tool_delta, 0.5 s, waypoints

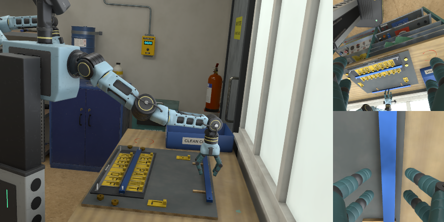R 226 594 1404, 0 100 0, 100 0 -7, 46, tips 19 -31 131, 19 31 131, -19 30 131, -19 -31 131. L -535 207 1779, 30 94 -16, 44 1 90, 112, tips 19 66 131, 19 -66 131, -19 -66 131, -19 66 131. Base. Camera 652, 2 23 97, 100 -7 0

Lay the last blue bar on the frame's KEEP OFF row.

R500499523500500500482t500509500i500490500m500492500r500509500 L500500500 B500500500
